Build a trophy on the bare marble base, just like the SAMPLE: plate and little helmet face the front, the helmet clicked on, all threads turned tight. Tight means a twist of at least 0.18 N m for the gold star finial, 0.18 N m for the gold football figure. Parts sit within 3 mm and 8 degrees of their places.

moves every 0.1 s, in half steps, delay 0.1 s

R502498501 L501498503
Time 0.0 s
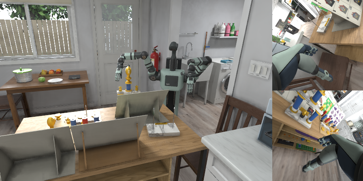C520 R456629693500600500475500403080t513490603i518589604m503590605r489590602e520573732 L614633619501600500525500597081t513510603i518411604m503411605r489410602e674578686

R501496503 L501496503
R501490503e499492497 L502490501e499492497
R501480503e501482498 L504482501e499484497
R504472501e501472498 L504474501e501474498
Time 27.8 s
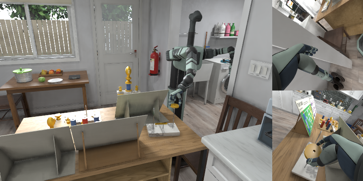C520 R567626527499588453400500504033t513508605i513571606m505538553r491536547e609548609 L740614690501600500536500593081t513510603i518411604m503410605r489410602e725570771

R497510501
hold
hold
hold
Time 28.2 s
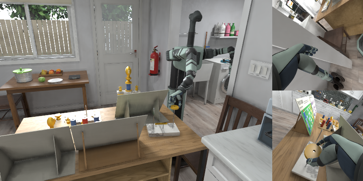C520 R567628527499588453400500503033t513508605i513571606m505538553r491536547e609549608 L740614690501600500536500593081t513510603i518411604m503410605r489410602e725570771

R499536502
R499572502
R497592501
R498588499
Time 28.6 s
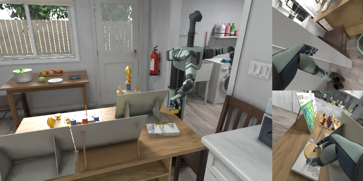C520 R567638527499588453400500504033t513508605i513571606m505538553r491536547e608555607 L740614690501600500536500593081t513510603i518411604m503410605r489410602e725570771

R498588499
R499586502
R499586502
R499582502
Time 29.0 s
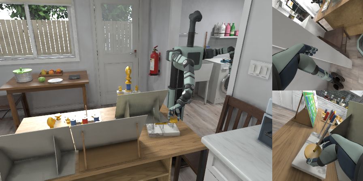C520 R568656527499588453400500504033t512508605i513571606m505538553r491536547e604571606 L740614690501600500536500593081t513510603i518411604m503410605r489410602e725570771

R497564501
R498540499500498500500t500510499i501490499
R499518502t500503500i500497500
R499506502t500499500i500501500
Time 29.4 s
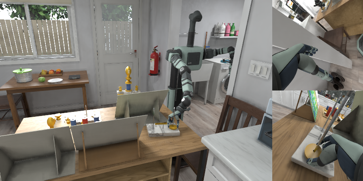C520 R567668527499588453400500504033t512508605i513571605m505538553r491536547e600586607 L740614690501600500536500593081t513510603i518411604m503410605r489410602e725570771

hold
Rt500499500
Rt500499500i500501500
Rt500497500i500503500
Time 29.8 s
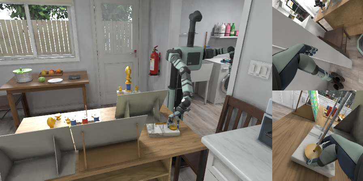C520 R568669527499588453400500503036t512506605i513573605m505538553r491536547e599587608 L740614690501600500536500593081t513510603i518411604m503410605r489410602e725570771

Rt500493500i500507500m500499503r500499502
Rt500492500i500508500m500499506r500499504
Ri500505500m500499506r500498505
R499498504t501497500m500500505r500499505
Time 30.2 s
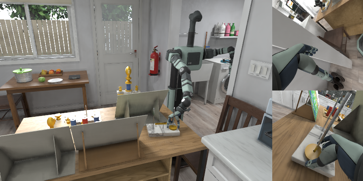C520 R568669527499588453400500503046t512499605i513581606m505536557r491535550e599587608 L740614690501600500536500593081t513510603i518411604m503410605r489410602e725570771

Rm500500504r500499504
R499498502r500500503
Rm500500502
hold
R497486510
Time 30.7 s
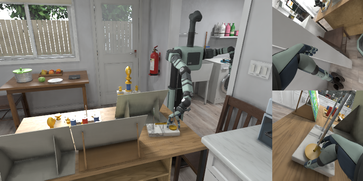C520 R568669527499588453400500503048t513498605i513581606m505536562r491534555e600587608 L740614690501600500536500593081t513510603i518411604m503410605r489410602e725570771

R498462525e539436496
R497436535500496500500t500503500i500497500
R491418535499488502500t500506500i500494500
R484408524502480501500t500509500i500491500
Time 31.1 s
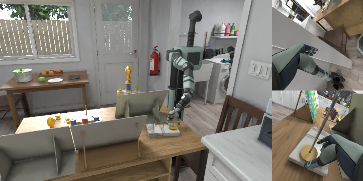C520 R568662531499588453400500502047t513498605i513581606m505536562r491534555e606575607 L739614689501600500536499593081t513510603i518411604m503410605r489410602e725570771

R475402511502472501500t500503500i500498500
R465404499504468501500t500507500i500493500m500500498r500500498
R455410496504466501500t500500499i500499500m500500501r500500501
R444414493504466501500t500499500i500501500m500500501r500500501
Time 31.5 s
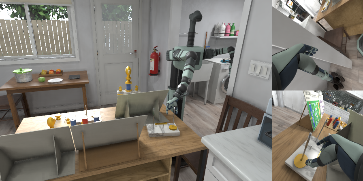C520 R564642533507589454401499483037t513505605i513574606m505536562r491534555e609554607 L740614690501600500536500593081t513510603i518411604m503410605r489410602e725570771

R433422493502466501500t500504500i500496500m500500501r500500501e456446501
R425428491502466501500t500501500i500499500
R421432492502466501500t500504500i500498500
R415440490502466501500t500509499i500493499m500500498r500500498
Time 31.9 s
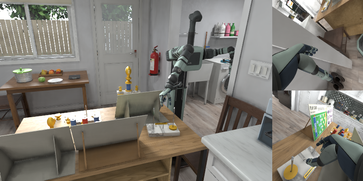C520 R551626532517590459409498459032t513508605i513570606m505536562r491534556e599542608 L740614690501600500536500593081t513510603i518411604m503410605r489410602e725570771

R409454490504466501500t500499500i500501500m500501500r501500500
R425470491502474501500t500498500m500500501r500500501
R459486496502486501500m500500501r500500501
hold
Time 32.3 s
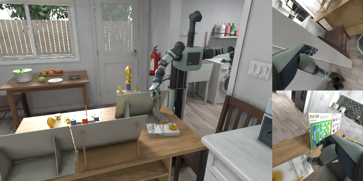C520 R534616530525591465420498439030t513510604i513569606m505537562r492534555e581538607 L739614690501600500537500593081t513510603i518411604m503410605r489410602e725570771

hold
hold
hold
R497500503
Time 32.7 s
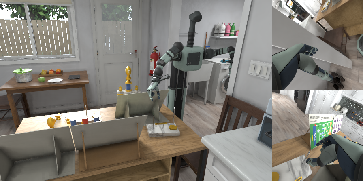C520 R533615529525591466422498438033t513508604i513571606m505537562r492534556e580538607 L740614690501600500536500593081t513510603i518411604m503410605r489410602e726570771

Re489492503
Re472478510
R499500502e462474513
Re460478515
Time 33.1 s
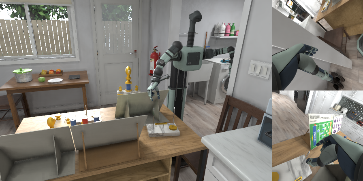C520 R533615529525591466422498438033t513508604i513571606m505537562r492534556e577536608 L739614690501600500537500593081t513510603i518411604m503410605r489410602e725570771

R499500502e457480516
Re469488511
hold
hold
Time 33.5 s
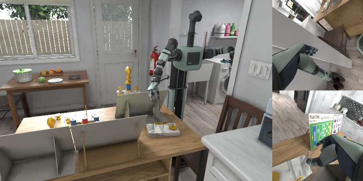C520 R533615529525591466422498438033t513508604i513571606m505537562r492534556e569531611 L739614690501600500536500593081t513510603i518411604m503410605r489410602e725570771

hold
hold
hold
B495497505
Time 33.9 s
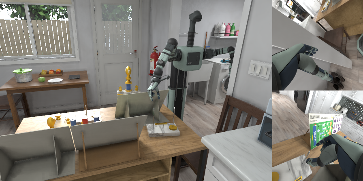C520 R533615529525591466422498438033t513508604i513571606m505537562r492534556e569532611 L739614690501600500536500593081t513510603i518411604m503410605r489410602e725570771

B487492514
B476486526
R493496508 B467481537
B458475546
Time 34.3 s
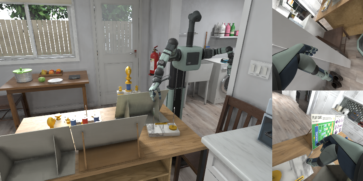C520 R537615529526591467424498435033t513508604i513571606m505537562r492534556e568531613 L737615697500600501533499594081t513510603i518411604m503410605r489410602e718570778

B451470554
B446466560
B444465563
B443464564
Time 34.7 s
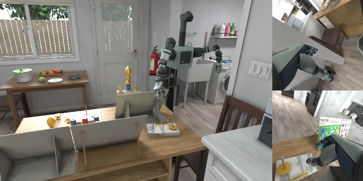C520 R546615533531591471435498424033t513508604i513571606m505537562r492534556e566531619 L718614729500600500518500598081t513510603i518411604m503410605r489410602e689570806

B443464564
B445465561
B450469556
B456473549
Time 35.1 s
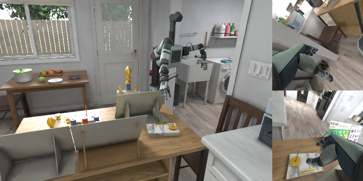C520 R558615537536591477450498414033t513508604i513571606m505537562r492534556e561532626 L691614762501600500500500600081t513510603i518411604m503410605r489410602e648570832

B463478541
B472483531
B483490520
B493495508
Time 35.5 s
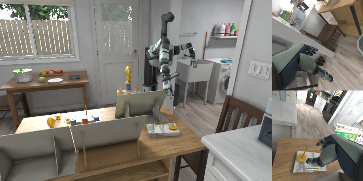C520 R564615542539590482461498408033t513508604i513571606m505537562r492534556e558532631 L669614781501600500487500599081t513510603i518411604m503410605r489410602e619570846

B497496501
B495491499
B491485500
B487477500
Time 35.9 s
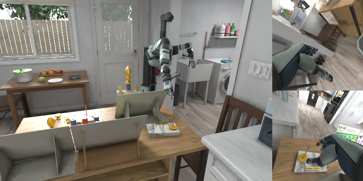C520 R565615542538591483462498407033t513508604i513571606m505537562r492534556e555532630 L666615782500600500486500599081t513510603i518411604m503410605r489410602e613570846

B483470500
B479464500
B476459500
B474454500
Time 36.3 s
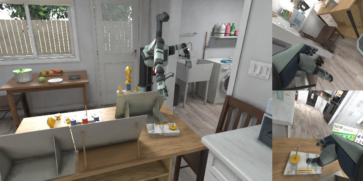C520 R551615538539591482462498407033t513508604i513571606m505537562r492534556e542531626 L652614779500600500486500599081t513510603i518411604m503410605r489410602e600570842

B472450501
B469445501
B467442500
B465439500
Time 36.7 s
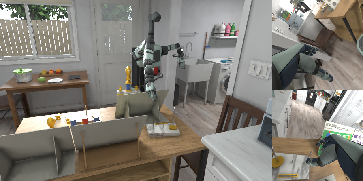C520 R530615530538591483462498407033t513508604i513571606m505537562r492534556e520531619 L630614771500600500486500599081t513510603i518411604m503410605r489410602e578570835

B464437500
B463436500
B463435500
B463436501
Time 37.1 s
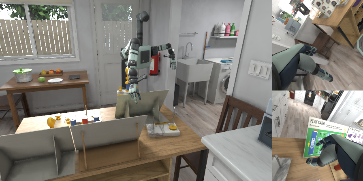C520 R500615520539591483462498407033t513508604i513571606m505537562r492534556e491531609 L601614762501600501486500599081t513510603i518411604m503410605r489410602e549570825

B464437501
B465438500
B466440500
B468444500
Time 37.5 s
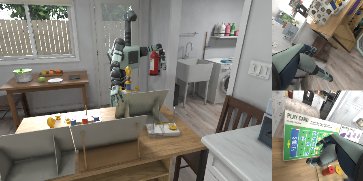C520 R471615511539591483462498407033t513508604i513571606m505537562r492534556e462531600 L572614752501600501486500599081t513510603i518411604m503410605r489410602e520570816

B470448500
B473452500
B476457500
B479462500
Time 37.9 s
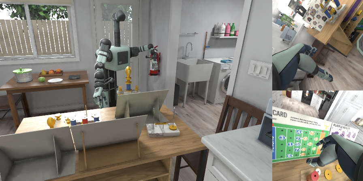C520 R447615502539591483463499407033t513508604i513571606m505537562r492534556e438532591 L547614744501600501486499599081t513510603i518411604m503410605r489410602e495570807

B482469500
B485475501
B489481500
B493487500
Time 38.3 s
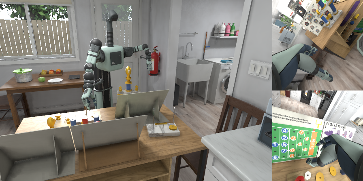C520 R432616497539591483463499407033t513508604i513571606m505537562r492534556e423532586 L532614738501600501486499599081t513510603i518411604m503410605r489410602e480570802

hold
hold
hold
hold
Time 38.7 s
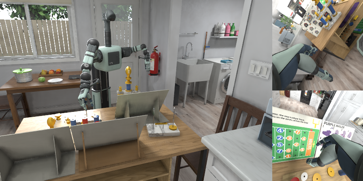C520 R428615496539591483463498407033t513508604i513571606m505537562r492534556e420532585 L528614737501600501486499599081t513510603i518411604m503410605r489410602e477570801

hold
hold
hold
hold
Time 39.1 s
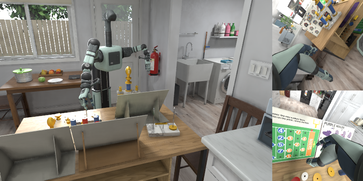C520 R429615496539591483463498407033t513508604i513571606m505537562r492534556e420531585 L529614738500600500486500599081t513510603i518411604m503410605r489410602e477570801

hold
hold
hold
R479530512500484500500
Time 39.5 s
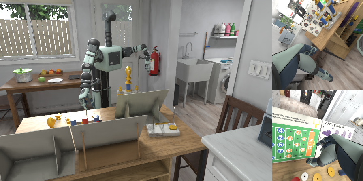C520 R429615496539591483463498407033t513508604i513571606m505537562r492534556e420532585 L529614738500600501486500599081t513510603i518411604m503410605r489410602e477570801

R464562522501470503500
R457586524501462503500
R465592518501462503500
R469598518501462503500
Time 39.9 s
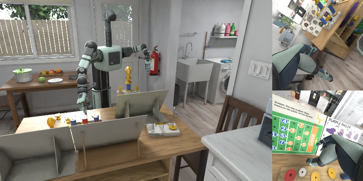C520 R424626500540591490480498402033t513508604i513571606m505537562r492534556e414537581 L529614738500600500486500599081t513510603i518411604m503410605r489410602e477570801

R476600516501462503500
R479600514501460503500
R479598512501462503500
R482588511502466501500
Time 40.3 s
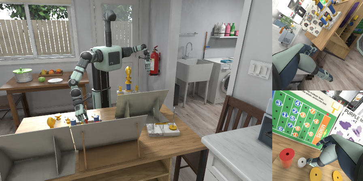C520 R419647503538592502508499400033t513508604i513571606m505537562r492534556e405557575 L529614738500600500486500599081t513510603i518411604m503410605r489410602e477570801

R486580510502470501500
R489562509500476500500
R492532506
R495506503498496499500
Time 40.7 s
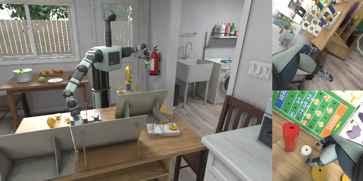C520 R416664505536593512529501404033t513508604i513571606m505537562r492534556e395580576 L529614738500600501486500599081t513510603i518411604m503410605r489410602e477570801

hold
hold
R521510498
R541522496t500502500
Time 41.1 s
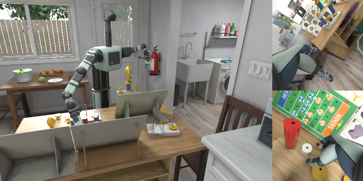C520 R415665505536593512531500405033t513508604i513571606m505537562r492534556e393583577 L529614738500600501486500599081t513510603i518411604m503410605r489410602e477570801

R539530496t500506500i500497500
R523530499500498500500
R508524501500500500500t500505500i500497500
R497510501t500504500i500496500
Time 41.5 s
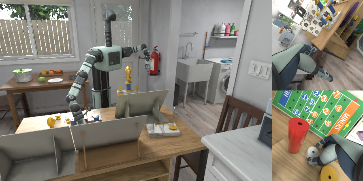C520 R422671505535593512532500405028t513512604i513569606m505537562r492534556e393593580 L529614738500600501486499599081t513510603i518411604m503410605r489410602e477570801

R497502501t500504500i500495500
R500500500
R500502500t500504500i500494500
Rt500504500i500494500
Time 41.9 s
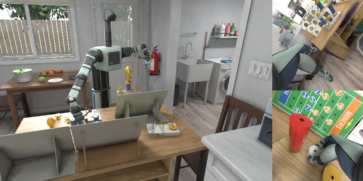C520 R422673504536593512531500405021t513516605i513565606m505537562r492534556e392597582 L529614738501600501486500599081t513510603i518411604m503410605r489410602e477570801

Ri500496500
Rt500503499i500495499
Rt500507498i501491498m500500498r500500498
Rt500511497i501488497m500500497
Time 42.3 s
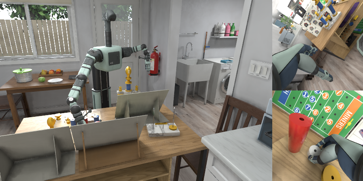C520 R422673504536593511531500405019t513517605i513562606m505537562r492534556e391598582 L529614738500600501486500599081t513510603i518411604m503410605r489410602e477570801

Rr500500497
R501498503t501512498i501489498m500500497
Rt501512498m500500497r500500498
Rr500500498
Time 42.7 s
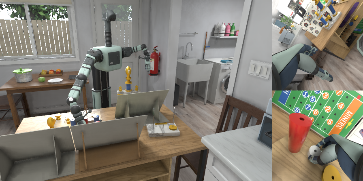C520 R422673504536593512531500405018t513518604i513561605m505537559r492534553e391598582 L529614738500600501486500599081t513510603i518411604m503410605r489410602e477570801

hold
Rm500500497r500500498
Rt501510498i501490498m500500498
Rt500504499i500496499m500500499
Rt500499500i500501500m500500502r500500501
hold
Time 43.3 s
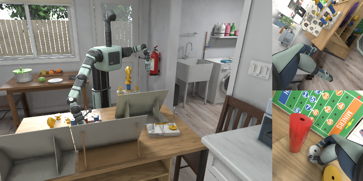C520 R422673504536593512531500405018t513518604i512561605m505537555r492534550e391598582 L529614738500600501486500599081t513510603i518411604m503410605r489410602e477570801

Rt500499500i500501500
Rt500499500i500501500
Rt500498500i500502500
Rt500495500i500505500m500500501r500500501
Rm500500503r500500503
Ri500503500m500500504r500500503
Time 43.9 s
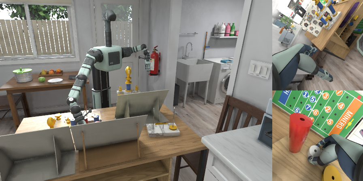C520 R422673504536593512531500405025t512514604i512566605m505537558r492534551e391598582 L529614738500600501486500599081t513510603i518411604m503410605r489410602e477570801

Rm500500504r500500503
R497498501
R494498500t500502500i500499500
R494498500t500505500i500495500r500500501
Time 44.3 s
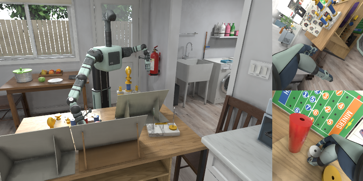C520 R422673504536593512531500405028t512511604i512568605m505537562r492534555e391598582 L529614738500600501486500599081t513510603i518411604m503410605r489410602e477570801

hold
Rt500505500i500495500
Rt500504500i500494500
Ri500494500
